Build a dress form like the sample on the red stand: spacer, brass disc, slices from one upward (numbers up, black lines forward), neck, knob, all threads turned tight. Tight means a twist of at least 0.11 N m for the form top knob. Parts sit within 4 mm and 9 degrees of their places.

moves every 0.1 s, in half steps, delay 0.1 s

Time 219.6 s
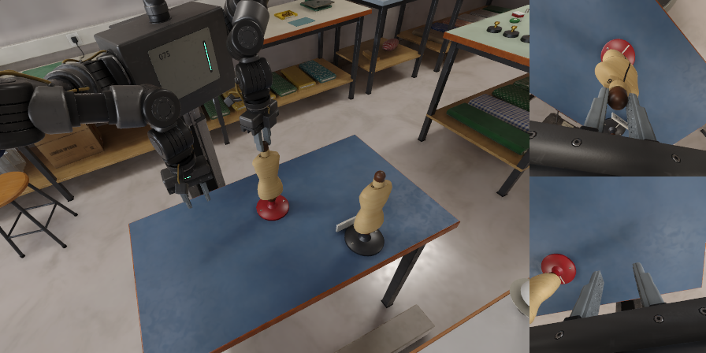C545 R438643371500600500409500458041e390549344 L484632411500600500561500579025e502522459

L500500500500500500500
hold
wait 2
L500500500500500500510
L500500500500500500508
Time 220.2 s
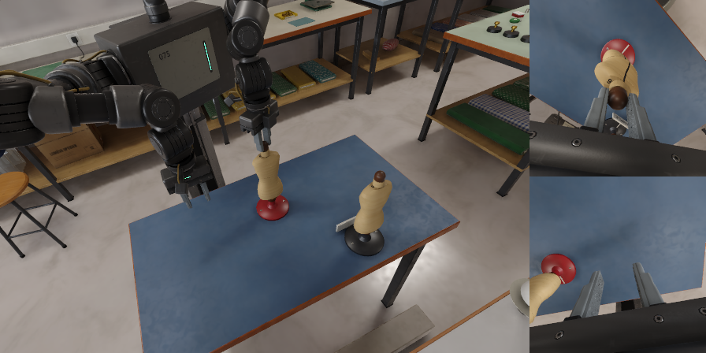C545 R438643371500600500409500458041e390549344 L484632411500600500561500579025e502522459

hold
L500500502500470500500
L498502502500424500500
L498502502500392500500
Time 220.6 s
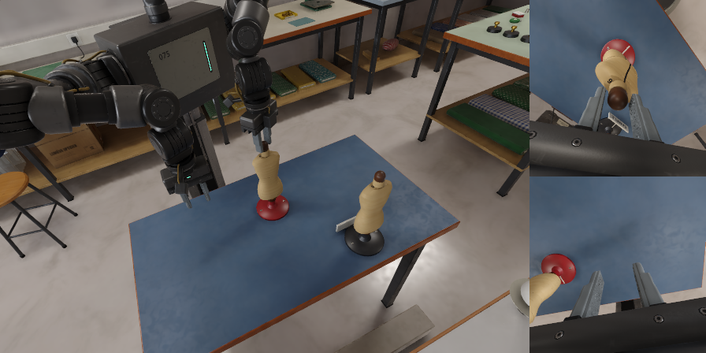C545 R438643371500600500409500458041e390549344 L484632411500600500550500587033e502522459

L500502500500382500500
L500500500500382500500e522518499
L500500500500380500500
L500500502500382500500
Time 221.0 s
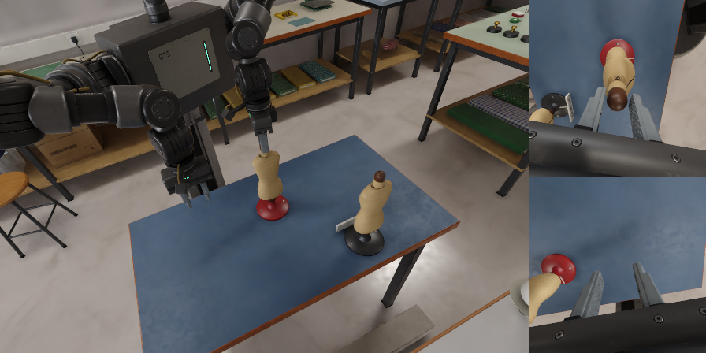C545 R438643371500600500409500458041e390549344 L484632411500600500470500596033e507526459

L500500502500382500500e518518501
L500500500500380500500
L500500500500382500500
L500500500500380500500
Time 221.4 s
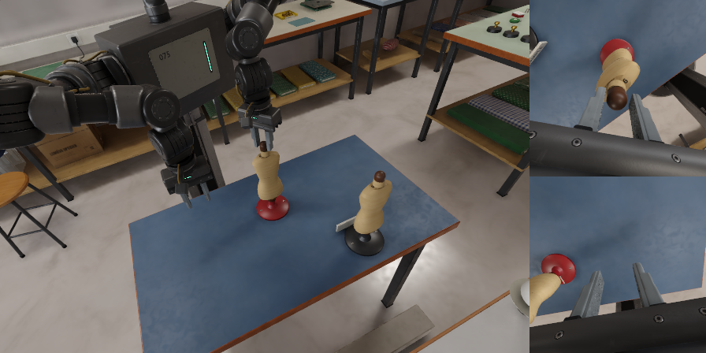C545 R438643371500600500409500458041e390549344 L484632411500600500409500542033e511530459

L500500500500380500500e516518497
L500500500500382500500
L500500500500382500500
L498502502500382500500
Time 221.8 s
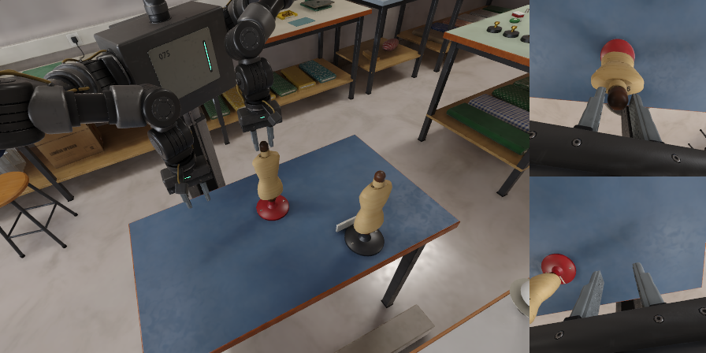C545 R438643371500600500409500458041e390549344 L484632411500600500408500461033e515534458

L500500502500382500500e508518496
L500500500500380500500
L500498500500382500500
L500500500502380500500
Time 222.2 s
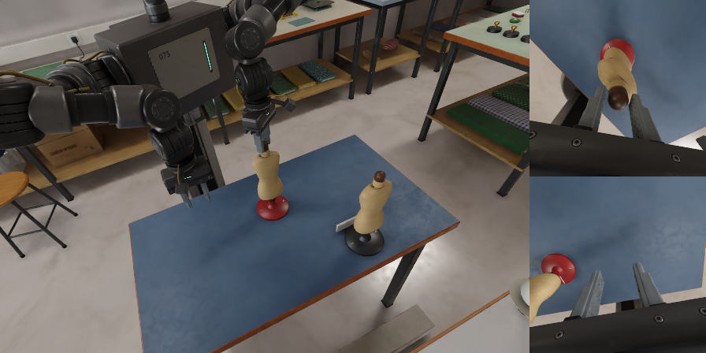C545 R438643371500600500409500458041e390549344 L484632411500600499468499405033e518539458

L500500500502382500500
L500502500500382500500e504512496
L500500500500380500500e496494500
L500500502500380500500
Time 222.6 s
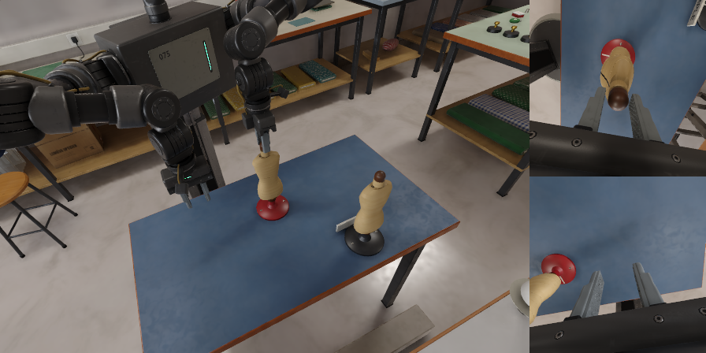C545 R439643371500600500409500458041e390549344 L484632411500600500549500413033e520543457

L498498502500382500500e498498500
L500500500500382500500e496496500
L502500500500382500494
L500498500500410500500
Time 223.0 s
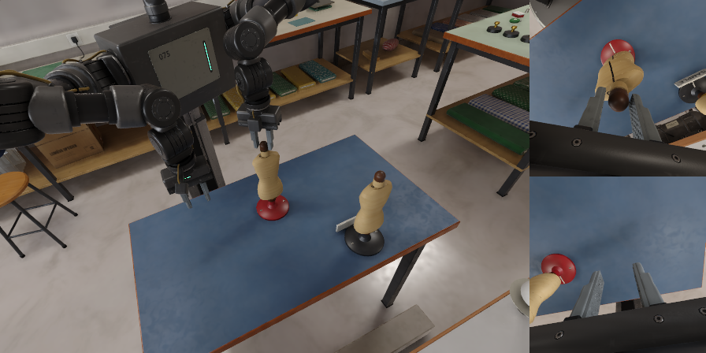C545 R438643371500600500409500458041e390549344 L484632411500600500597500478033e519542457

L500498500500454500500
hold
hold
L500500500500502500487
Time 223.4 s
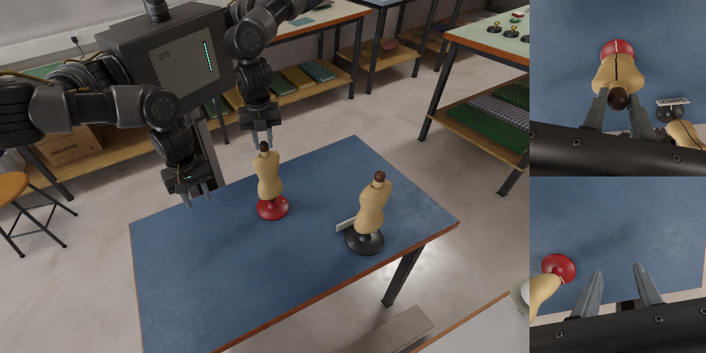C545 R438643371500600500409500458041e390549344 L484632411500600500600500508027e520544457

hold
hold
L500500500500528500500e496490502
L500500500500574500500
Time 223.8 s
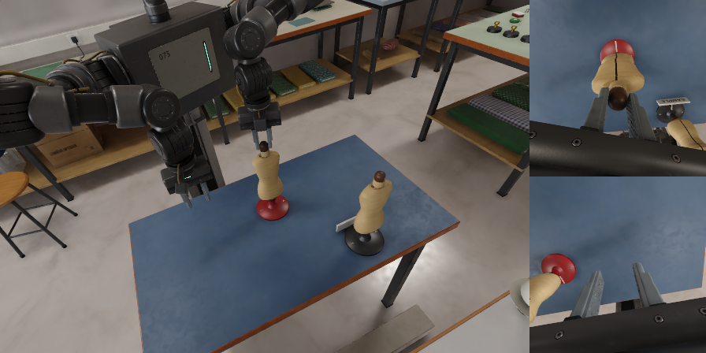C545 R438643371500600500409500458041e390549344 L484632411500600500600500506025e520544457

L500500500500608500500
L500500500500618500500e488478503
L498500500500618500500
L498500500500618500500
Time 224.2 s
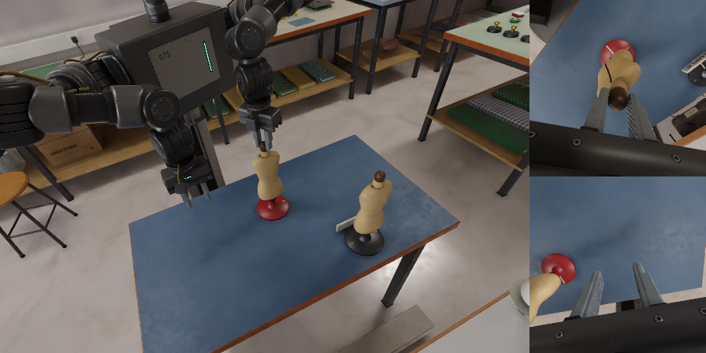C545 R438643372500600500409500458041e390549344 L484632411500600500579500438025e519540458

L498500500500620500500e484476501
L498500502500618500500
L498498502500620500500
L498498502500620500500
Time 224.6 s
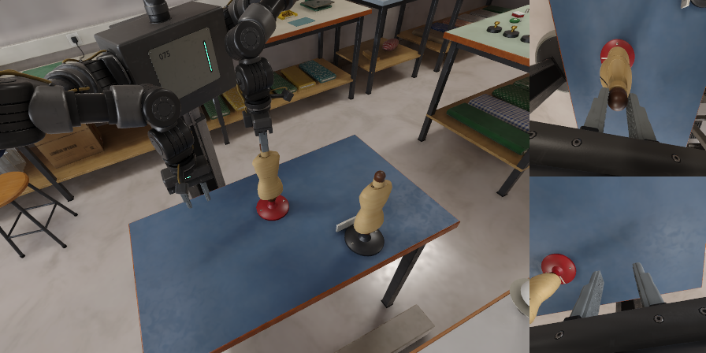C545 R438643371500600500409500458041e390549344 L484632411500600500507500400025e516536458

L498498502500620500500e480476501
L498498502500618500500
L498498502500618500500
L498498502500618500500
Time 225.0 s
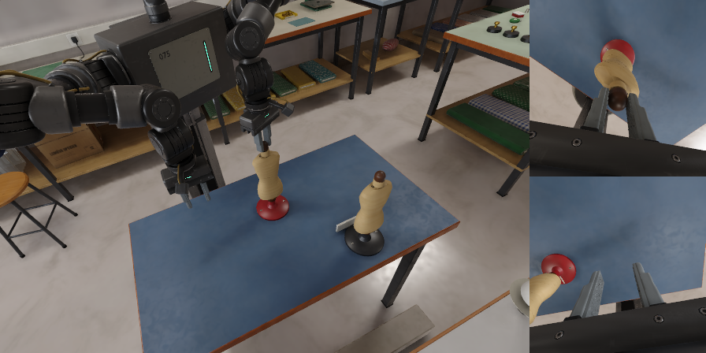C545 R438643371500600500409500458041e390549344 L484632411500600500430500429025e512531458

L498498502500618500500e476476503
L498498502500618500500
L498498502500618500500
L500498502500618500500
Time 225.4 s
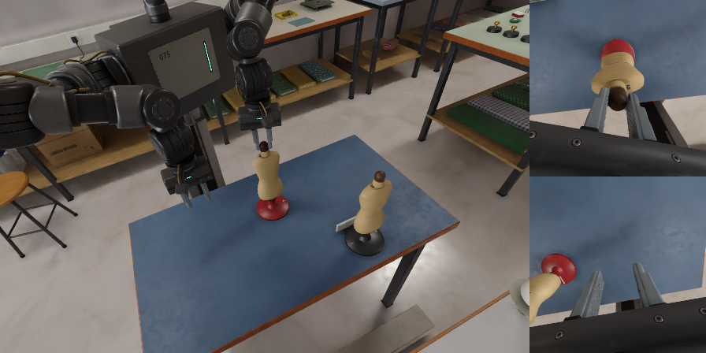C545 R438643371500600500409500458041e390549344 L484632410500600500400500504025e508527459

L500498502500618500500e476478501
L500498502500616500500e488488501
L500498502500618500500
L500498502500618500500e500498502
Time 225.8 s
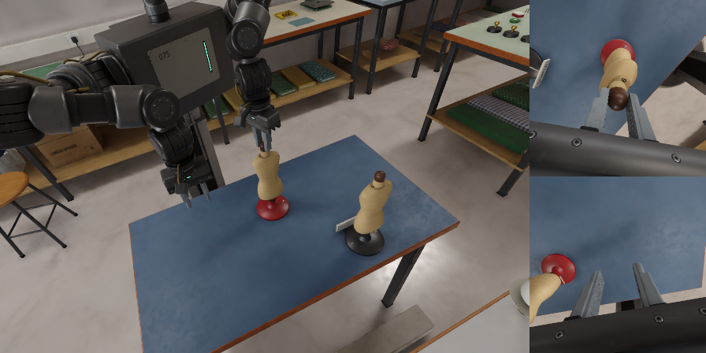C545 R438643371500600500409500458041e390549344 L484632411500600500428500570025e504524459

L500498502500618500500e502500500
L500498502500618500500e506502500
L500498502500620500500e504500502
L500498502500618500500
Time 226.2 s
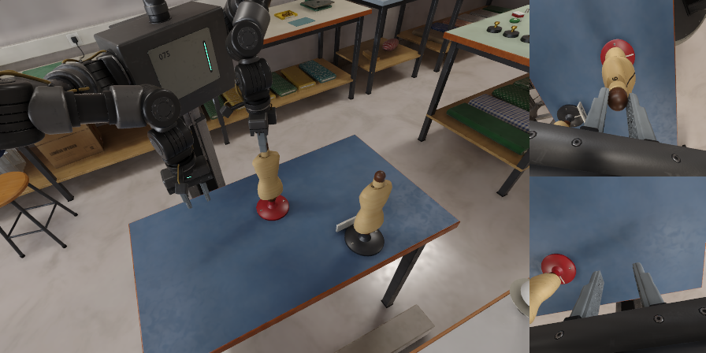C545 R438643371500600500409500458041e390549344 L484632411500600500504500600025e504524459

L500498502500598500500
L500498500500570500500
L500498500500542500500
hold
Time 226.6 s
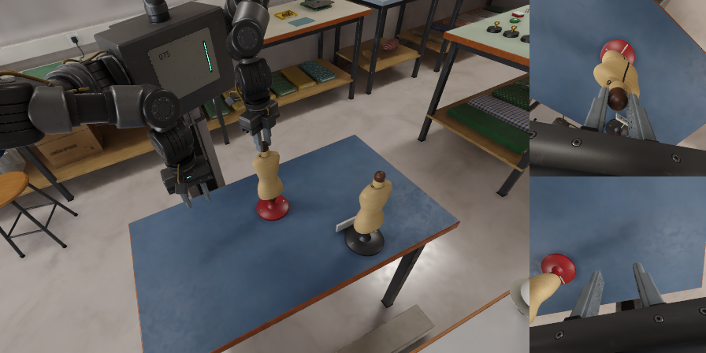C545 R438643371500600500409500458041e390549344 L484632411500600500569500572025e503523459

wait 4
L500496500
hold
hold
L500496500500500500510
L500496500500500500508
hold
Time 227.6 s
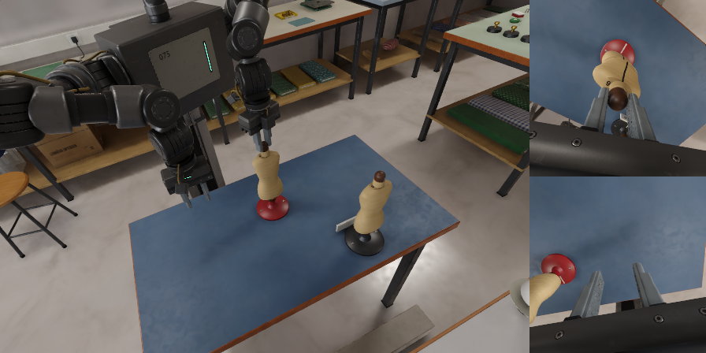C545 R438643371500600500409500458041e390549344 L484632411500600500572500569025e502523459

hold
L500500500500490500500
L500500500500450500500
L500500500500408500500
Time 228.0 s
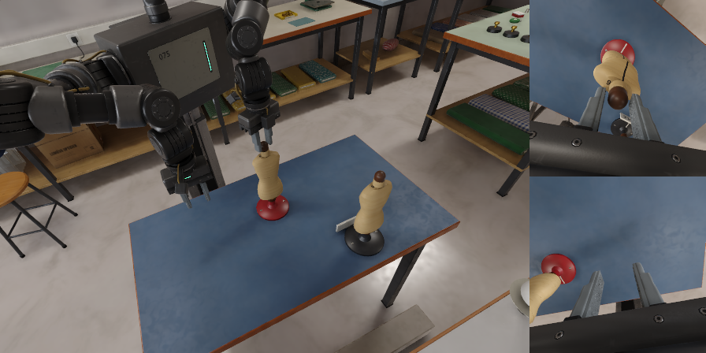C545 R438643371500600500409500458041e390549344 L484632411500600500571500571033e502523459

L500500500500386500500e522516501
L500502502500382500500
L500500502500382500500
L500500500500382500500
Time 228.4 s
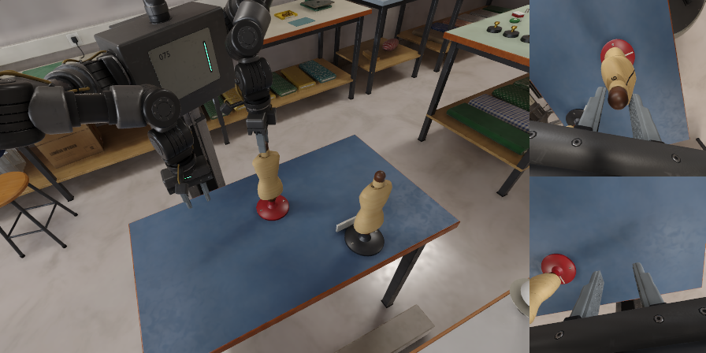C545 R438643371500600500409500458041e390549344 L484632411500600500506500600033e506526459

L500500500500380500500e518516499
L500500500500380500500
L500500500500382500500
L500500500500382500500
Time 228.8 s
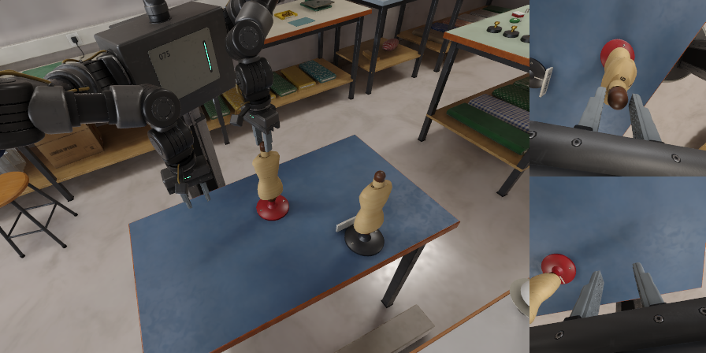C545 R438643371500600500409500458041e390549344 L484632411500600500430500571033e511530459

L500500502500382500500
L500500502500382500500e512518499
L500500500500382500500
L500500500500380500500
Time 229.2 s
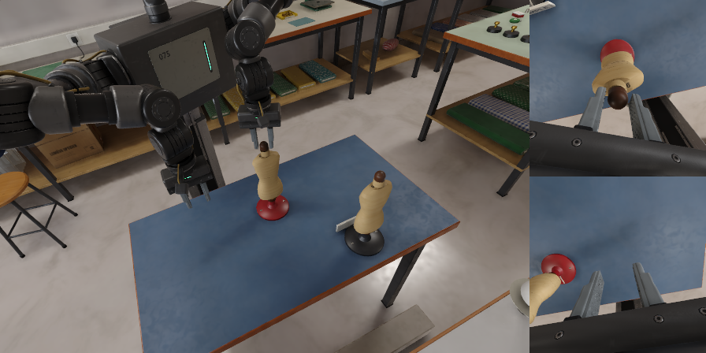C545 R439643371500600500409500458041e390549344 L484632411500600500400500496033e515534458

L500500500500382500500
L500500500502382500500
L500500500502384500500e506516494
L500500500500384500500
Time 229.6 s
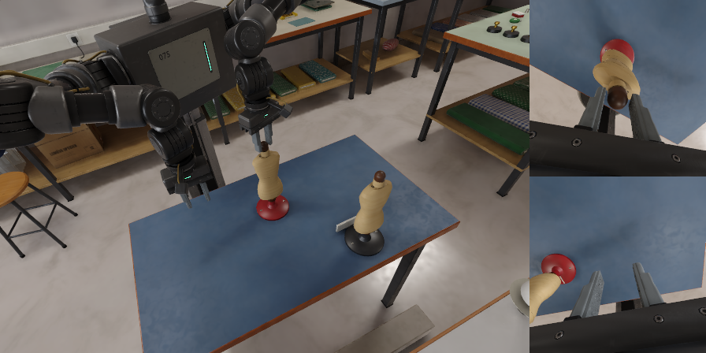C545 R438643371500600500409500458041e390549344 L484632411500600500437500422033e518539458

L500500502500382498500
L498500502500380500500e506512498
L500500500500382500500e496498498
L500500500500384500500
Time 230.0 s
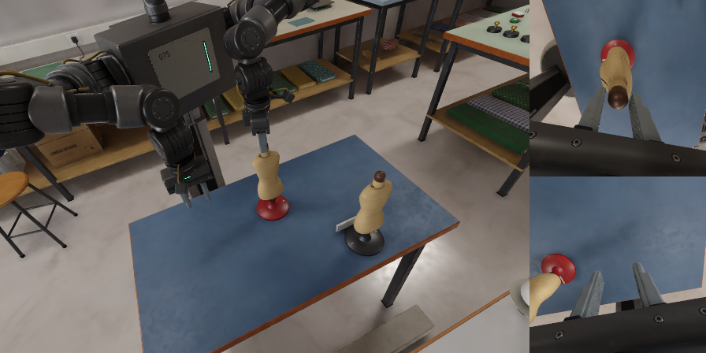C545 R438643371500600500409500458041e390549344 L484632411500600500505500400033e520542457

L498500500500382500500e500504498
L500500500500380500500e498496500
L500500500500382500500
L500498502500394500494e504510498
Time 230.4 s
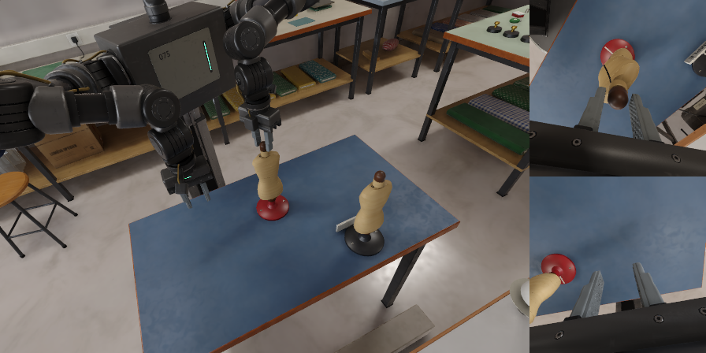C545 R438643371500600500409500458041e390549344 L484632410500600500578500437033e519542457

L500498502500432500500
hold
hold
L498498500500500502487
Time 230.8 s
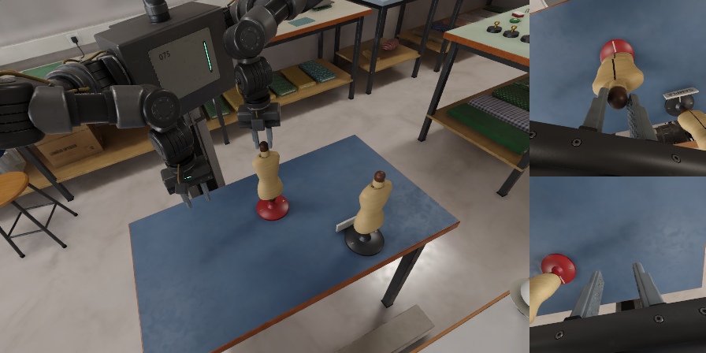C545 R438643371500600500409500458041e390549344 L484632411501600500600499492027e520543457

hold
hold
L500498500500530500500
L500498500500576500500
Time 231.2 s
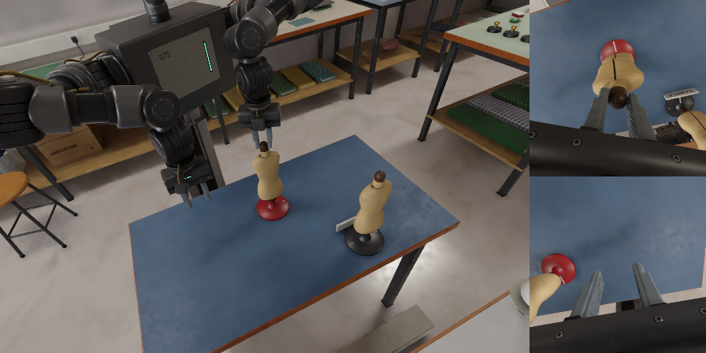C545 R439643371500600500409500458041e390549344 L484632411500600500600500493025e520544457

L498498500500606500500e488476503
L498498500500616500500
L498498500500620500500
L498498500500618500500
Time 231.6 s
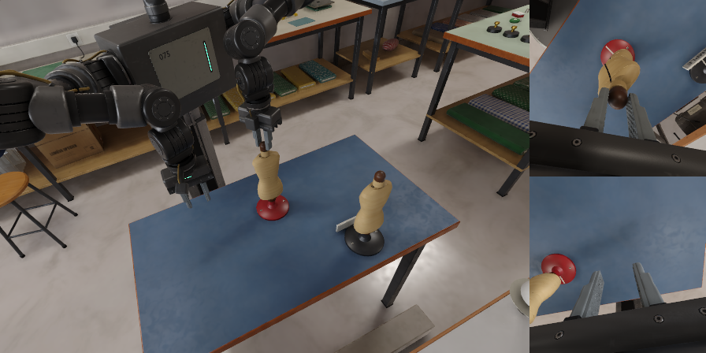C545 R439643372500600500409500458041e390549344 L484632411500600500576500435025e518540458

L498498500500600500500e488480503
L498498500500570500500
L498498500500548500500
L498498500500540500500
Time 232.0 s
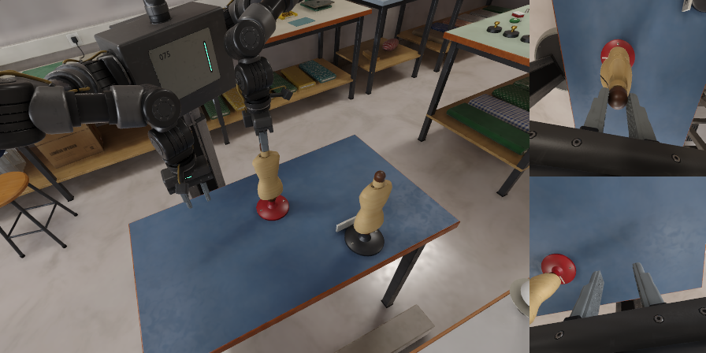C545 R439643371500600500409500458041e390549344 L484632411500600500517500401025e516537458

L498498502500540500500
L498498502500538500500
L498498502500558500500
L498498502500588500500e486480501
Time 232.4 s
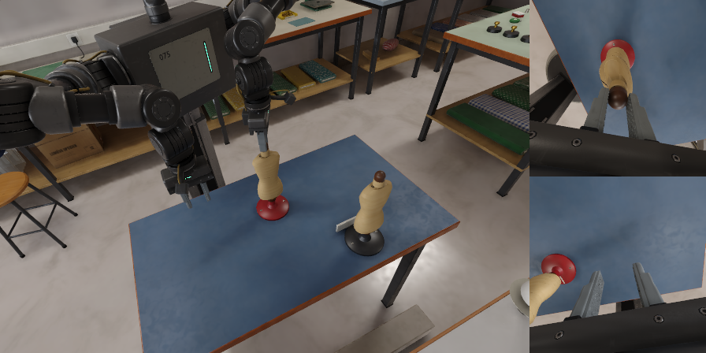C545 R439643371500600500409500458041e390549344 L484632411500600500488500401025e516536458

L498498502500610500500
L498498502500618500500
L498498502500620500500e480476503
L498498502500618500500
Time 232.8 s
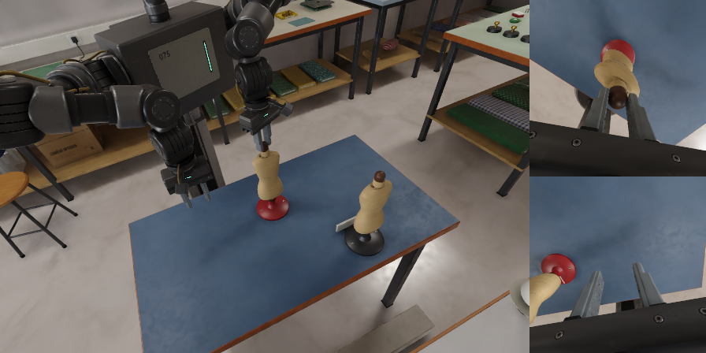C545 R438643371500600500409500458041e390549344 L484632411500600500427500432025e513532459

L498498502500616500500
L498498502500620500500
L498498502500620500500e476478501
L498498502500620500500
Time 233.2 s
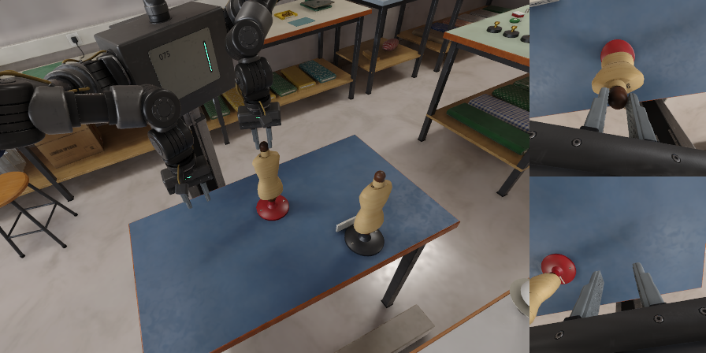C545 R438643371500600500409500458041e390549344 L484632411500600500400500498025e509528459

L500498502500618500500
L500498502500618500500
L500498502500616500500e490492500
L500498502500618500500
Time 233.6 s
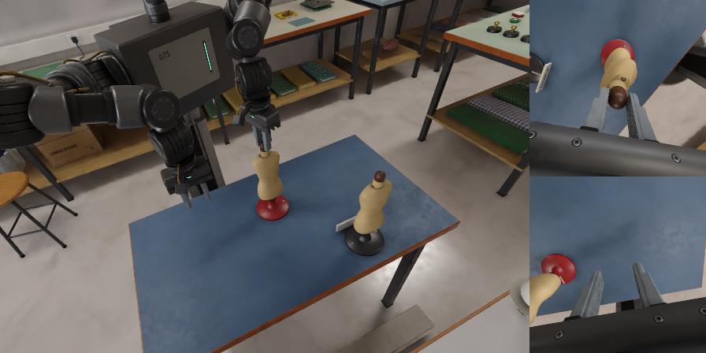C545 R438643371500600500409500458041e390549344 L484632411500600500440500580025e505524459

L500496502500618500500e502502500
L500496500500620500500
L500496500500618500500
L500496500500616500500
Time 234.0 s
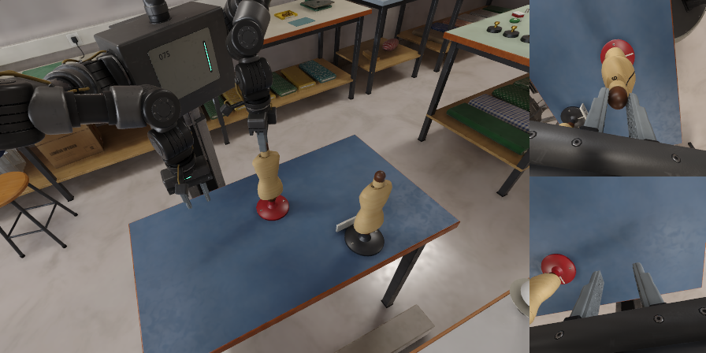C545 R438643371500600500409500458041e390549344 L484632411500600500520500598025e504524459

L500496500500590500500
L500496500500544500500
hold
hold
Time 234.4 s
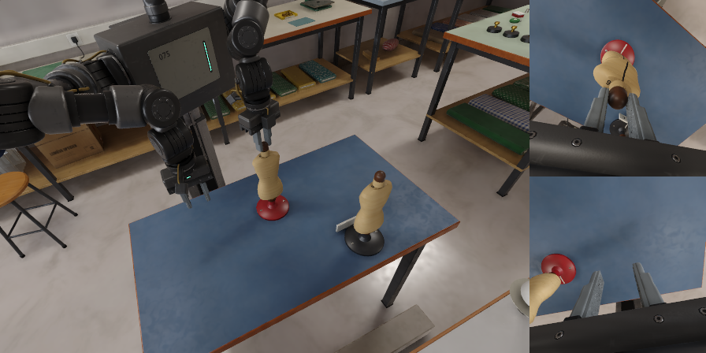C545 R438643371500600500409500458041e390549344 L484632411500600500572500570025e501522459

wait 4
L500494500
hold
hold
L500494500498502500510
L500494500498502500508
L498496502500500500500
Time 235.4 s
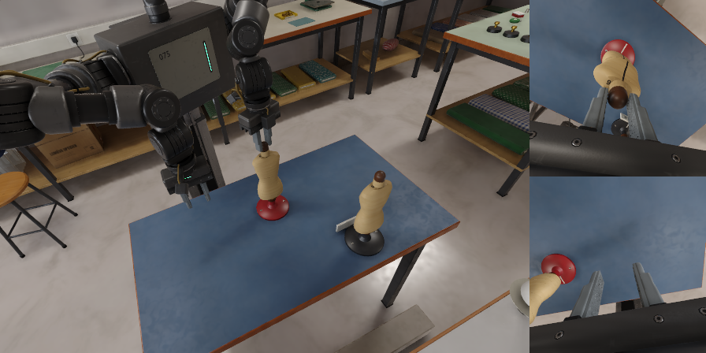C545 R438643371500600500409500458041e390549344 L484632411500600500572500569027e501522459

hold
L500502502500490500500
L500500500500450500500
L500500500500408500500
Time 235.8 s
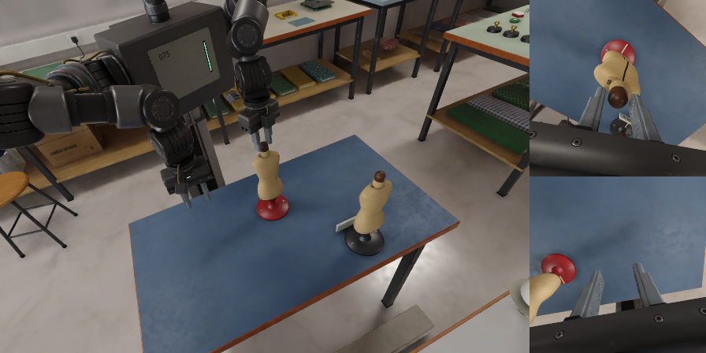C545 R438643371500600500409500458041e390549344 L484631411500600500568500573033e501521459

L500500500500384500500e520516499
L500500500500382500500
L500500500500382500500
L500500500500380500500
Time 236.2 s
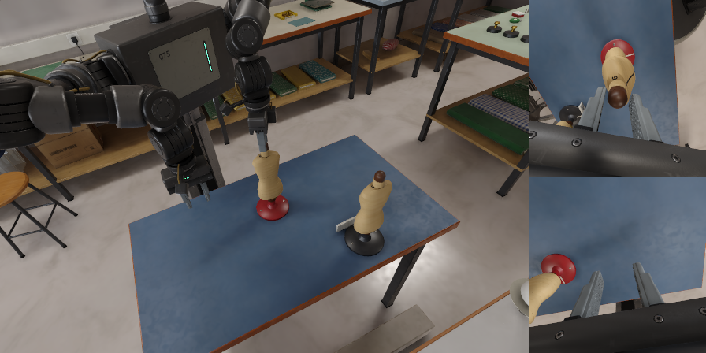C545 R438643371500600500409500458041e390549344 L484631411500600500496500600033e505524459

L500500500500382500500e518518499
L500500502500382500500
L500500502500380500500
L500500500500380500500
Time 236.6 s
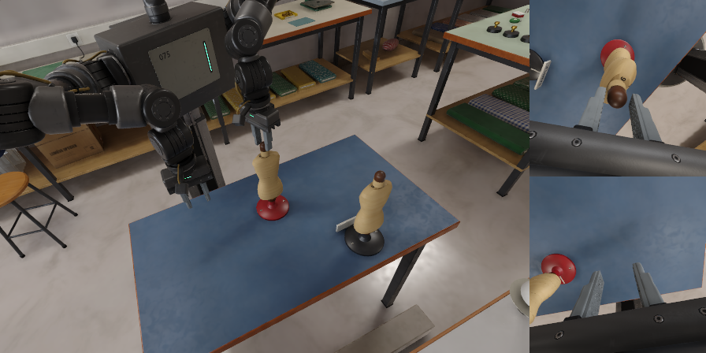C545 R438643371500600500409500458041e390549344 L484631411500600500423500564033e510528459

L500500500500380500500e516518497
L500500500500382500500
L500500502500384500500
L500500502500382500500
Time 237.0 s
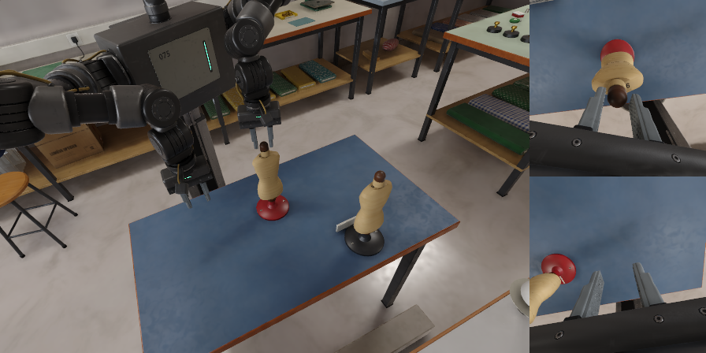C545 R438643371500600500409500458041e390549344 L484631411500600500401500485033e514532459

L500500500500380500500e510518496
L500500500500382500500
L500500500500380500500
L500500500500382500500
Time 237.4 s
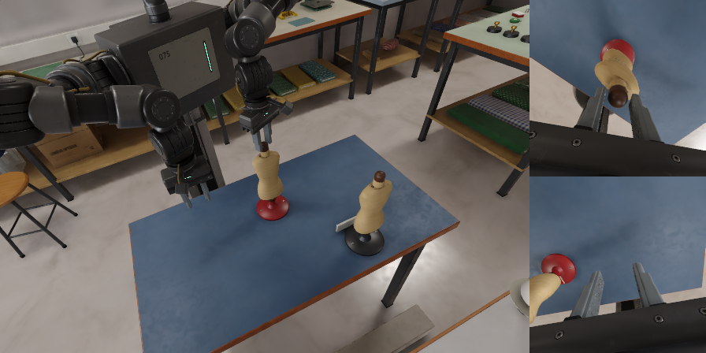C545 R438643371500600500409500458041e390549344 L484631411500600500445500416033e517537458

L500500500502382500500
L500500500502382500500e508518496
L500500500500380500500
L500500502500380500500e500500500
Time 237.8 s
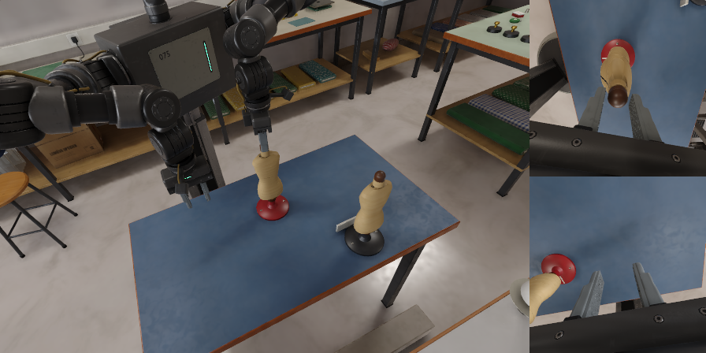C545 R439643371500600500409500458041e390549344 L484631411500600500525500403033e519541457

L500500502500382500500e496494500
L500498500500382500500e496494500
L498500500500382500500e498498500
L500500500500390500494
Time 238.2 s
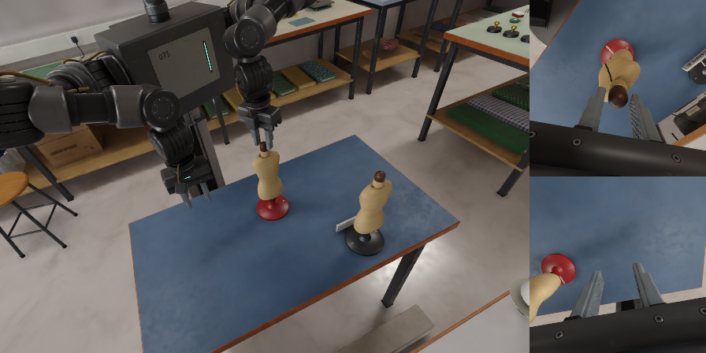C545 R438643371500600500409500458041e390549344 L484631411500600500589500454033e519542457

L500502502500432500500
L500502502500474500500
L500500502500496500500
hold
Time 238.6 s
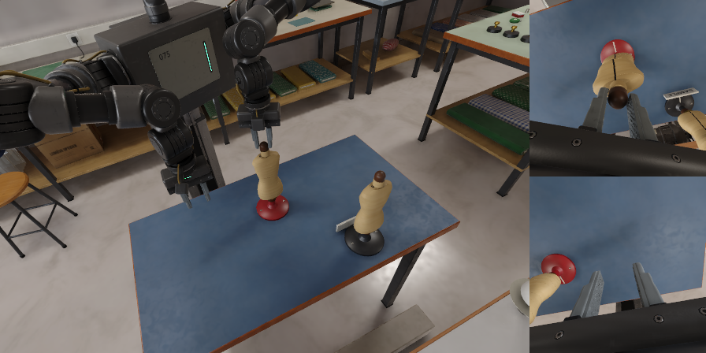C545 R438643371500600500409500458041e390549344 L484631411500600500600500493027e520543457

hold
L500500500500500500487
hold
L498500500
hold
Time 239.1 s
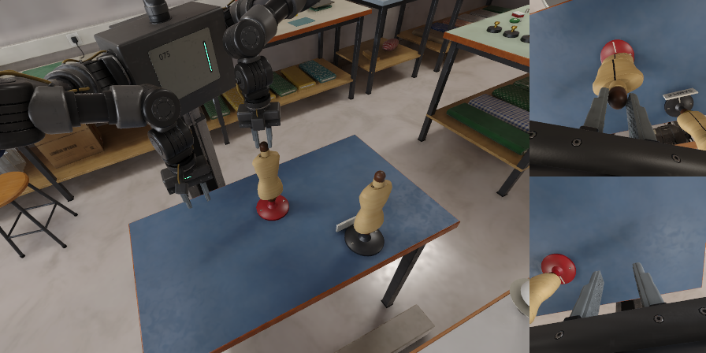C545 R438643371500600500409500458041e390549344 L484631411500600500600500493025e520543457

L498500500500512500500
L498500500500552500500e494486502
L498500500500592500500
L498500500500614500500
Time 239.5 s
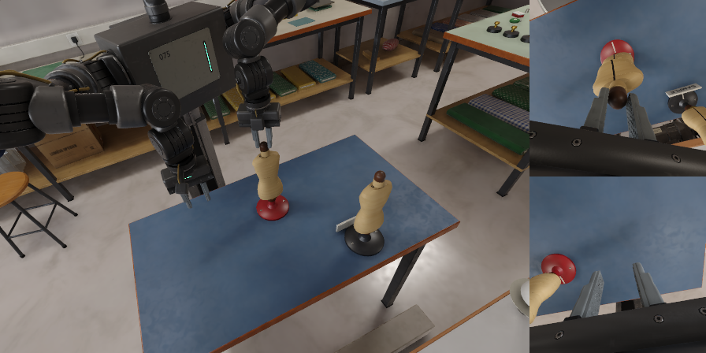C545 R439643371500600500409500458041e390549344 L484631411500600500598500479025e519542457

L498500500500618500500e486478503
L496500500500618500500
L496500500500620500500
L496500502500618500500e484478501
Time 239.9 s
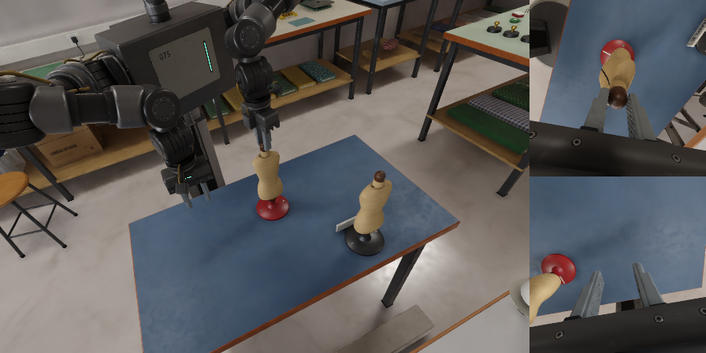C545 R439643371500600500409500458041e390549344 L484631411500600500552500414025e517537458

L496500502500618500500
L496500502500620500500
L496500502502620500500e482480501
L496500502502620500500
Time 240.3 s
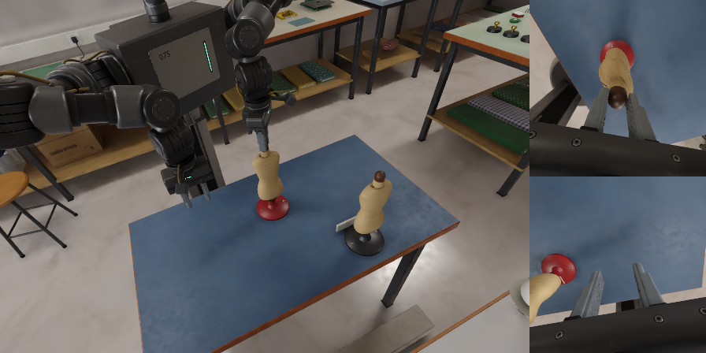C545 R439643371500600500409500458041e390549344 L484631411500600499481500402025e514533459

L496500504502620500500
L496500504500618500500e480478503
L496500504502618500500
L498500504502618500500
